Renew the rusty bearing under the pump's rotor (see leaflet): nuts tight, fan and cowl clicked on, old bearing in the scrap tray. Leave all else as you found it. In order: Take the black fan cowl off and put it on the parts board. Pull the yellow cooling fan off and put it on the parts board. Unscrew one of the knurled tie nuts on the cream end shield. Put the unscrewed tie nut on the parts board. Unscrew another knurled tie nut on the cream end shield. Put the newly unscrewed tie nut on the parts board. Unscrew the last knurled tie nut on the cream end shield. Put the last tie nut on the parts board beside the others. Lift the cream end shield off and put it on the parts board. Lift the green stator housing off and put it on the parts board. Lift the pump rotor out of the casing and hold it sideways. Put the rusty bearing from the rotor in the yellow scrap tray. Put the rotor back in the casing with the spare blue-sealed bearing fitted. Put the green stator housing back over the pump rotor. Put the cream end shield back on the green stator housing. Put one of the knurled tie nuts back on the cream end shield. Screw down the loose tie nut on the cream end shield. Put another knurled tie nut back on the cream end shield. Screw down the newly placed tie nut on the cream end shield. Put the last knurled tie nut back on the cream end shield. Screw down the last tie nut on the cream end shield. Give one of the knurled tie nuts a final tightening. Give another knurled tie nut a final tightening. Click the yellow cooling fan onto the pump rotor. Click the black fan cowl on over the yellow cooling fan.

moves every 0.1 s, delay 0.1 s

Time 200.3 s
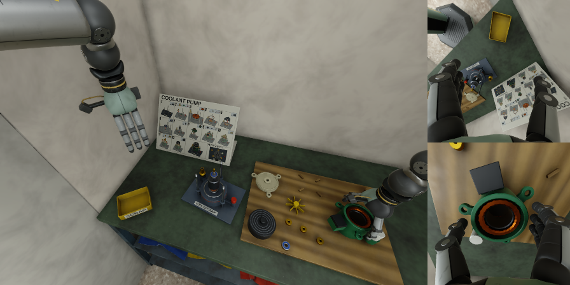C545 R631667326501600503503497600116t500432645i523566647m500566647r477566647e641555261 L435597363500600500448500585126t500576645i523426647m500426647r477426647e399511298 E499545

hold
hold
hold
hold
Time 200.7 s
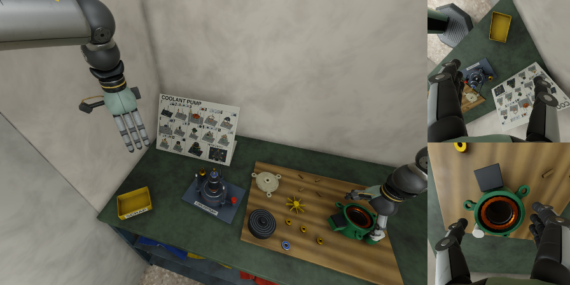C545 R631664326501600503503497600116t500432645i523566647m500566647r477566647e642555260 L435597363500600500448500585126t500576645i523426647m500426647r477426647e400511298 E499545

R499498499
R498498499
R497498499
hold
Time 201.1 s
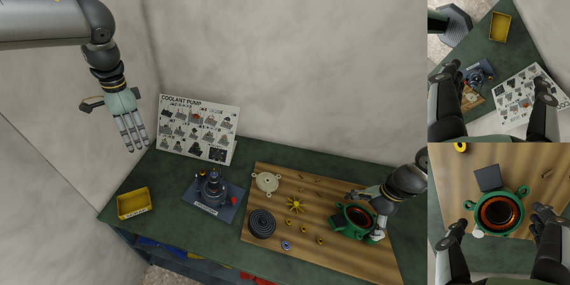C545 R631664326501600503503497600116t500432645i523566647m500566647r477566647e642555260 L435597363500600500448500585126t500576645i523426647m500426647r477426647e399511298 E499545

hold
R494492501r500499500
R487486502t500504500i500496500m500497500r500496500
R474482506501499500500t500508500i500493500m500494500r500492500
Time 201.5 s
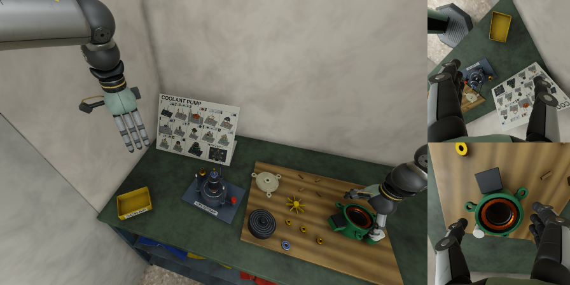C545 R629662327501600503503497600116t500432645i523566647m500566647r477566647e641555260 L434597363500600500448500585126t500576645i523426647m500426647r477426647e399511298 E499545

R462482509t500510500i500490500m500491500r500490500
R454483511500498500500t500510500i500489500m500490500r500489500
R451485512499498500500i500489500m500490500r500489500e489492530
R450486512499498500500t500506500i500489500m500490500r500488500e486491534
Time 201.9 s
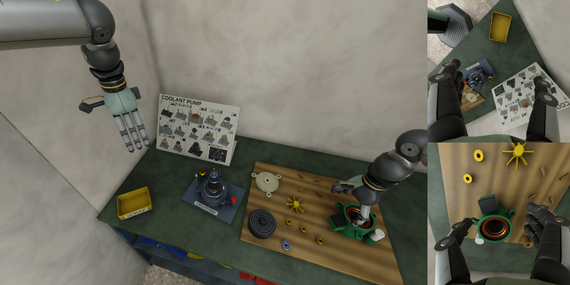C545 R612655331501600504501496600096t500442646i523555647m500556647r477554647e640553265 L434597363500600500448500585126t500576645i523426647m500426647r477426647e399511298 E499545

R450487512500497500500t500506499i500489499m500490499r500489500e484492534
R451488512500497501500t500507499i500496499m500491499r500495500
R450488512500497501500t500508499i500496500m500496500r500496500
R449489511499497501500t500509500i500498500m500497500
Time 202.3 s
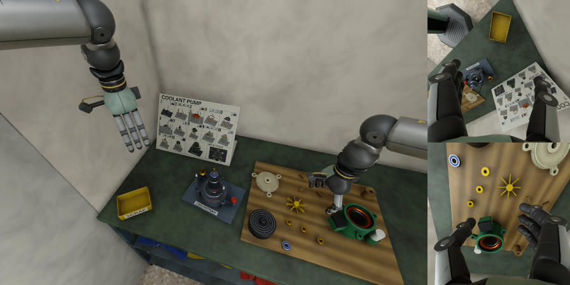C545 R591649336500600503497497600078t500449645i523544646m500544646r477544647e634549278 L435597363500600500448500585126t500576645i523426647m500426647r477426647e400511298 E499545

R450490511499497500500t500506500i500493500m500495500r500494500
R450490513500496500500t500498500i500499500m500499500r500499500e471493536
R449490513500496501500t500499500m500499500e466494536
R449491512499496501500t500501500i500501500r500501500e465495534
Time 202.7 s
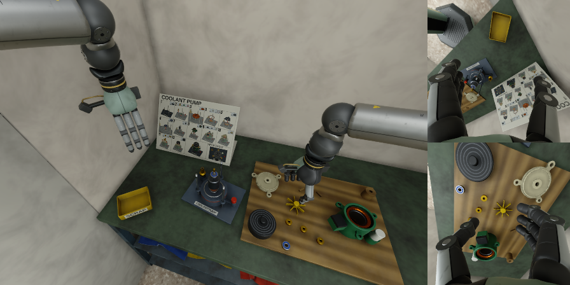C545 R570645342501600502492498600071t500453645i523541646m500541647r477541647e623547294 L435597363500600500448500585126t500576645i523426647m500426647r477426647e400511298 E499545

R449492511499496500500t500504500i500501500r500501500e462494533
R449492511500497500500e458488531
R449492512500497501500e456487528
R450493512500497501500
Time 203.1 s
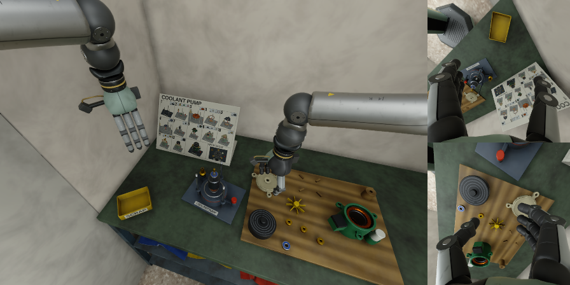C545 R548642347500600501487499599069t500455645i523542646m500542647r477541647e607544307 L435597362500600500448500585126t500576645i523426647m500426647r477426647e400511297 E499545

R450494512500497500500
R450496511500497500500
R451496511500497501500
R450497511500497501500e452500514
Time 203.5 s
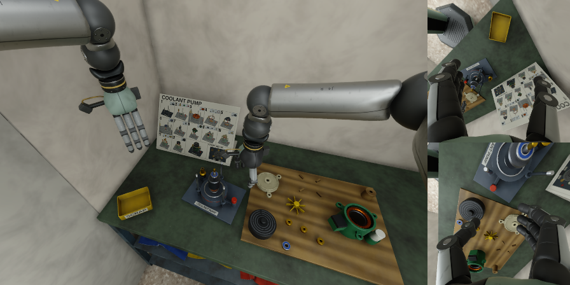C545 R526640353500600501482500598068t500456645i523542646m500542647r477541647e588542317 L435597362500600500448500585126t500576645i523426647m500426647r477426647e400511297 E499545

R451500511500498500500
R455503511500498500500
R461506509
R474508506
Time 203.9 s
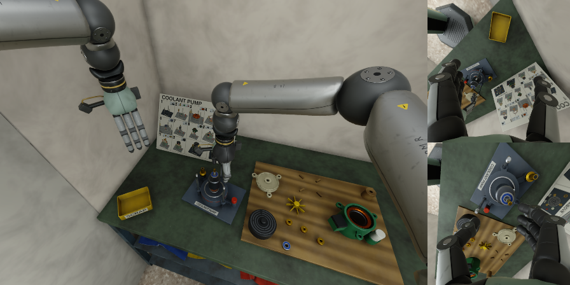C545 R505641358500600500479500598068t500456645i523542646m500542647r477542647e567543322 L435597362500600500448500585126t500576645i523426647m500426647r477426647e400511297 E499545

R486510502
R496506500
R500501499
hold
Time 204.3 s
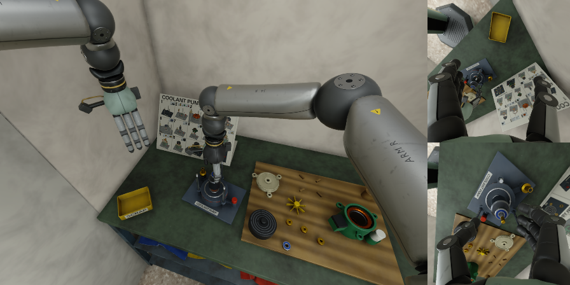C545 R499644359500600500479500598068t500456645i523542646m500542647r477542647e558547322 L435597362500600500448500585126t500576645i523426647m500426647r477426647e400511297 E499545

hold
hold
hold
R503499499
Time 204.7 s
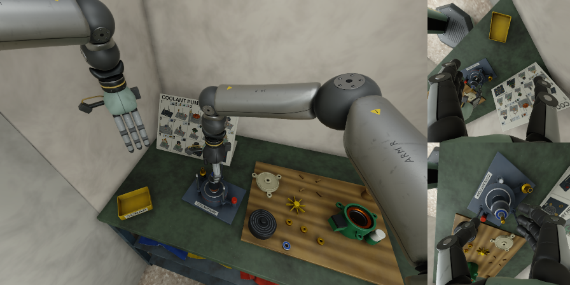C545 R499644360500600500479500598068t500456645i523542646m500542647r477542647e558547323 L435597362500600500448500585126t500576645i523426647m500426647r477426647e400511297 E499545

hold
R503500498
hold
hold
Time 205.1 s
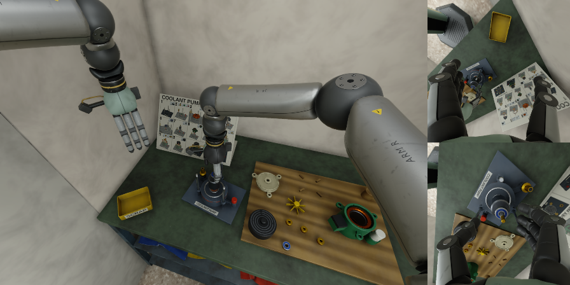C545 R500644359500600500479500598068t500456645i523542646m500542647r477542647e559547323 L435597362500600500448500585126t500576645i523426647m500426647r477426647e400511297 E499545

hold
R501506499
R501513499
R501519498
R501522499500500500500
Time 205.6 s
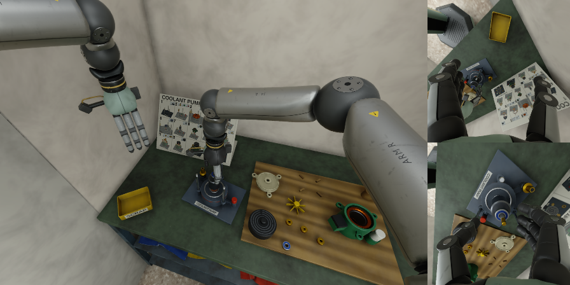C545 R500647359500600500479500598068t500456645i523542646m500542647r477542647e558549323 L435597362500600500448500585126t500576645i523426647m500426647r477426647e400511297 E499545

R501524498e492514501
R501523498e492512500
R501519498
R501514499
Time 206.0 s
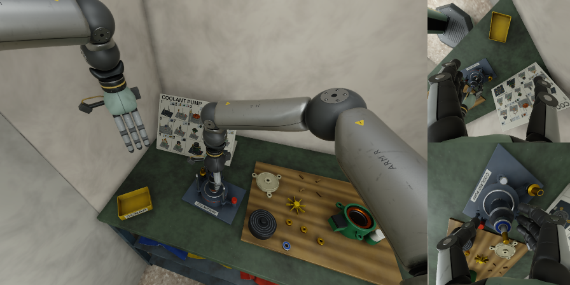C545 R500658359500600500479500598068t500456645i523542646m500542647r477542647e556554323 L435598362500600500448500585126t500576645i523426647m500426647r477426647e400511297 E499545

R501508499
hold
hold
hold
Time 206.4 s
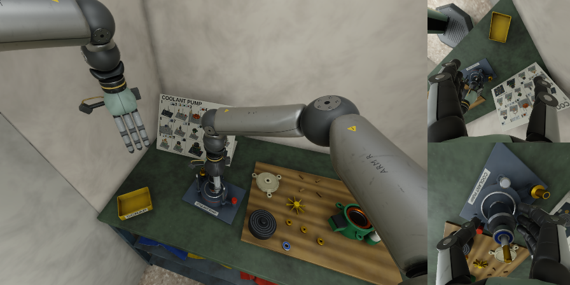C545 R500662359500600500479500598068t500456645i523542646m500542647r477542647e555557322 L435598362500600500448500585126t500576645i523426647m500426647r477426647e400511297 E499545

Rt500503500i500496500m500496500r500497500
Rt500507500i500493500m500493500r500493500
Rt500510500i500490500m500490500r500490500
Rt500512500i500489500m500489500r500488500
Rt500512500i500488500m500497500r500488500
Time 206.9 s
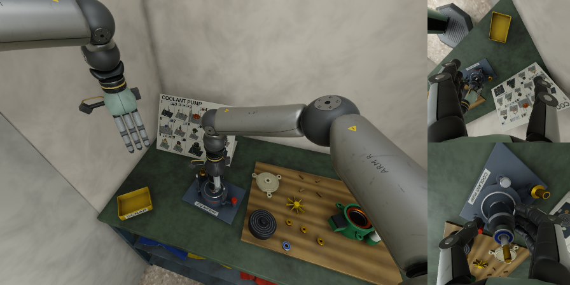C545 R500662359500600500479500598055t500462645i523535646m500535647r477535647e556557322 L435598362500600500448500585126t500576645i523426647m500426647r477426647e400511297 E499545

Rt500512500i500488500m500502500r500488500
Rt500503499i500499500m500498500r500499500
Rt500515495i500496498m500487498r500495498
Rt500527488i500490496m500479495r500488495
Rt500524491i500490497m500481496r500488496
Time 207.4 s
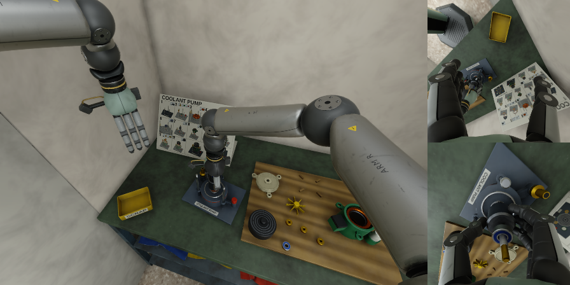C545 R500662359500600500479500598046t500471645i523526646m500534647r477526647e556557323 L435598362500600500448500585126t500576645i523426647m500426647r477426647e400511297 E499545

Rt500526489i500490497m500479495r500487496
Rt500529488i500489497m500477494r500486496
Rt500532485i500487496m500475493r500484495
hold
Rt500535483i500484495m500471492r500481494
Rt500534484
hold
R501497499
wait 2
R501497497
R501498496
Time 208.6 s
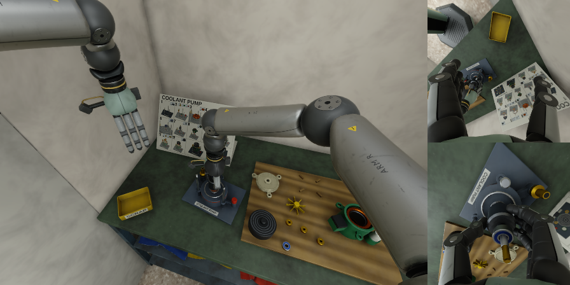C545 R500662359500600500479500598043t500473644i523522645m500533647r477524646e556557322 L435598362500600500448500585126t500576645i523426647m500426647r477426647e400511297 E499545

R501498495
R501498495
hold
hold
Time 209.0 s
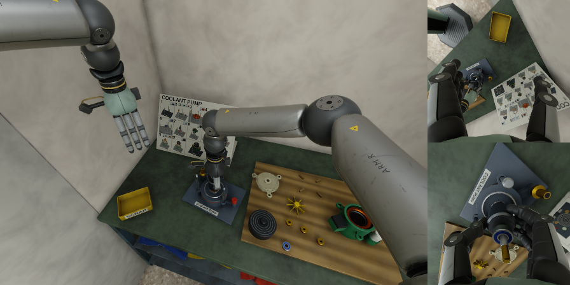C545 R500662359500600501479499598043t500473644i523522645m500534647r477524646e556557322 L435598362500600500448500585126t500576645i523426647m500426647r477426647e400511297 E499545

R500498495502500499500
R500498495505502499500
R500498496504514500500
R500498497501523501500
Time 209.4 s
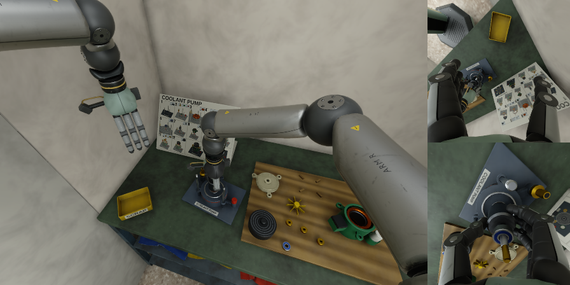C545 R500662358501600505480495598043t500473644i523522645m500534647r477524646e557557322 L435598362500600500448500585126t500576645i523426647m500426647r477426647e400511297 E499545

R501499498500504500500
R501498498500479499500e495493501
R501498498500468498500
R501498498500470498500
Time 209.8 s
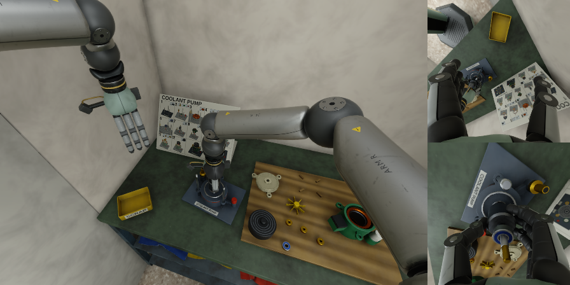C545 R499662358501600506483494598043t500473644i523522645m500533647r477524646e557557322 L435598362500600500448500585126t500576645i523426647m500426647r477426647e400511297 E499545

R500498498500494500500
R501498498500518501500
R501498499500518501500
hold
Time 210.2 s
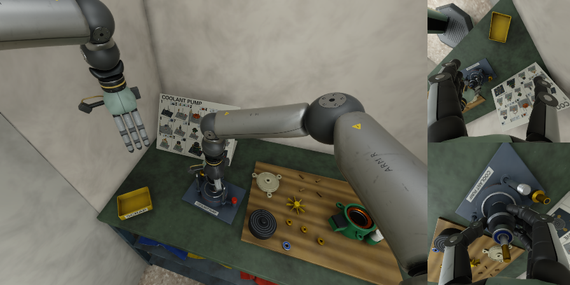C545 R500662358502600506472494596043t500473644i523522645m500533647r477524646e557556322 L435597362500600500448500585126t500576645i523426647m500426647r477426647e400510297 E499545

R501498498
hold
hold
R501496498
R501494498
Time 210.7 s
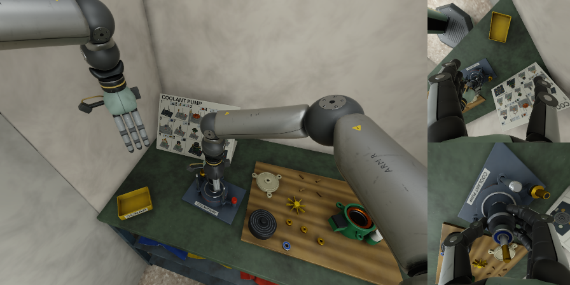C545 R499662358501600506478494597043t500473644i523522645m500533647r477524646e557557322 L435597362500600500448500585126t500576645i523426647m500426647r477426647e400511297 E499545

R501492499e498495500
R501491499i500486496m500471491e498494500
R500491498e498496500
R500492498e498498500
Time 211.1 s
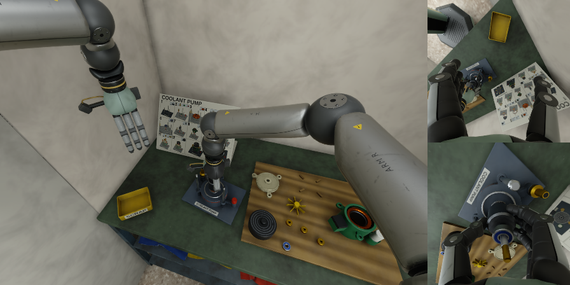C545 R500661357501600506478494597043t500473644i523522645m500533647r477524646e557556322 L435598362500600500448500585126t500576645i523426647m500426647r477426647e400511297 E499545

R501492498e499498500
Re499498500
R501493498
R501493498
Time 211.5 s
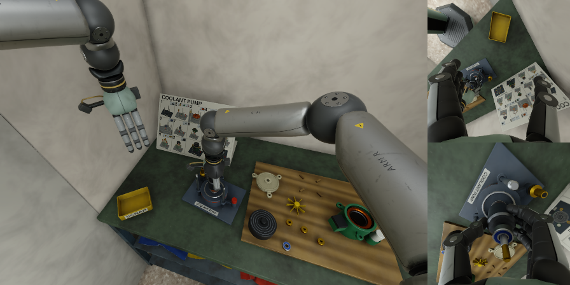C545 R500660357501600506478494597043t500473644i523522646m500533647r477524646e558555322 L435597362500600500448500585126t500576645i523426647m500426647r477426647e400510297 E499545

R501492498
R501492498
hold
R501490498
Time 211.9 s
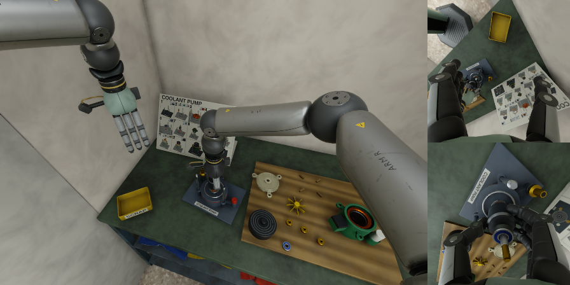C545 R500659357501600506478494597043t500473644i523522646m500533647r477524646e558555322 L435597362500600500448500585126t500576645i523426647m500426647r477426647e400510297 E499545

hold
hold
R502498497501501503500
R503501497502501505500
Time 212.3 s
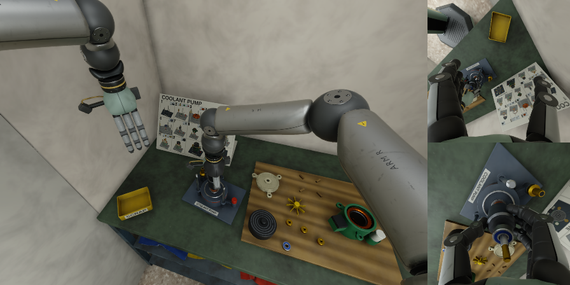C545 R499658357501600506478494597043t500473644i523522646m500533647r477524646e558554322 L435597362500600500448500585126t500576645i523426647m500426647r477426647e400511297 E499545

R503500499498500503500
R501498501494499499500
R498497500496500495500
R496497498500500493500
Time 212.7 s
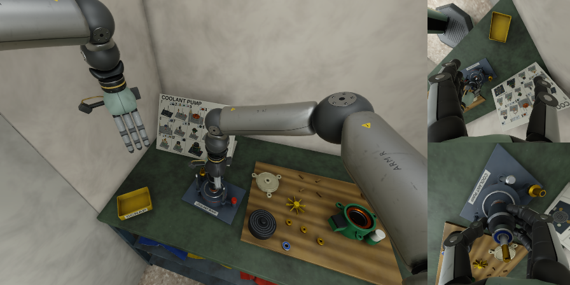C545 R499659358498600504478496598043t500473644i523522646m500534647r477524646e559556322 L435597362500600500448500585126t500576645i523426647m500426647r477426647e399511297 E499545

R497497495504500495500
R501496493507500499500
R505495495505500505500e518495501
R507495498501500508500
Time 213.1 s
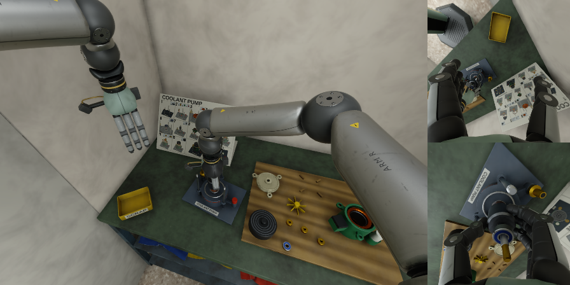C545 R499659357504600508478493597043t500473644i523522646m500533647r477524646e557555322 L435598362500600500448500585126t500576645i523426647m500426647r477426647e401511297 E499545

R505495501495500505500
R501495503493500501500
R498495500497500498500
R497494496502500496500
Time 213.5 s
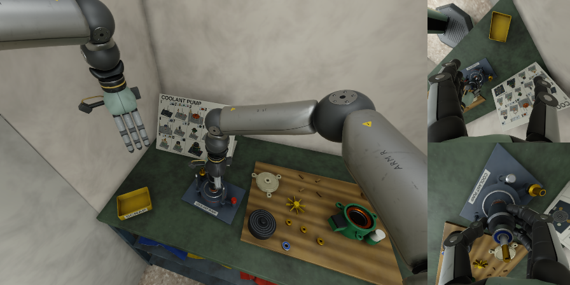C545 R500659358498600504479496598043t500473644i523522646m500533647r477524646e560555322 L435597362500600500448500585126t500576645i523426647m500426647r477426647e399510297 E499545

R498493496
R501492497
R502492498
R502492499
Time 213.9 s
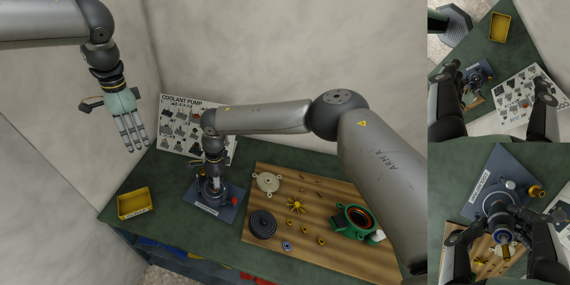C545 R500658358501600506479495598043t500473644i523522646m500533647r477524646e558554322 L435597362500600500448500585126t500576645i523426647m500426647r477426647e400510297 E499545

R501492499
hold
hold
hold
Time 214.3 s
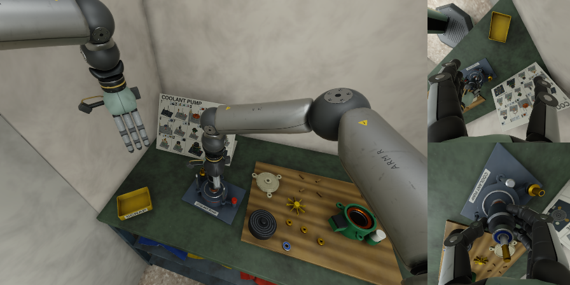C545 R500657357501600506479495598043t500473644i523522646m500533647r477524646e558554322 L435597362500600500448500585126t500576645i523426647m500426647r477426647e400510296 E499545

R501498498
R501503498
R501505498
R501508498t500534485i500485495
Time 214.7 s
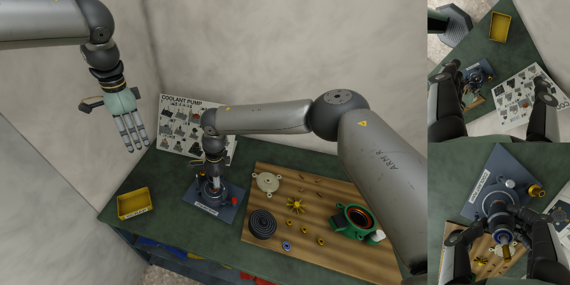C545 R499658358501600506479494598043t500473644i523522646m500533647r477524646e558554322 L435597362500600500448500585126t500576645i523426647m500426647r477426647e400510297 E499545

R501509498
R501508498
R501506498
R501505498
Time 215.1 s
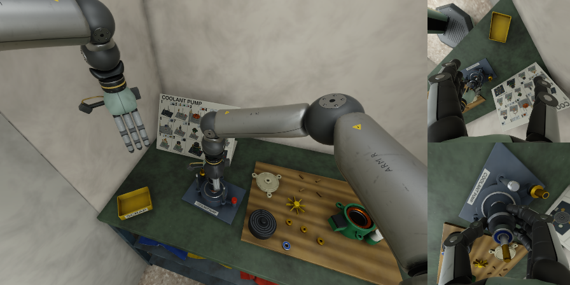C545 R499662358501600506479495598043t500473644i523522646m500533647r477524646e557557323 L435597362500600500448500585126t500576645i523426647m500426647r477426647e400511297 E499545

R501505498
R501507498
hold
R501505498
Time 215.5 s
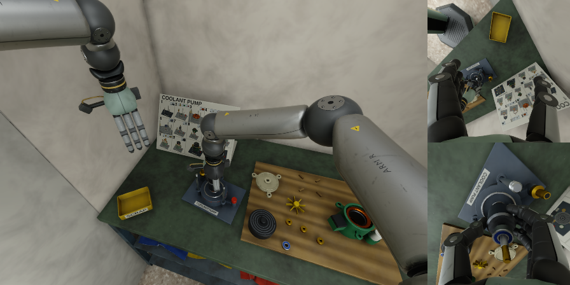C545 R499662359501600506479494597042t500473644i523522645m500533646r477524646e557557323 L435597363500600500448500585126t500576645i523426647m500426647r477426647e400511298 E499545

R501499498
R501493498
R503491498501500502500
R503489497503500504500
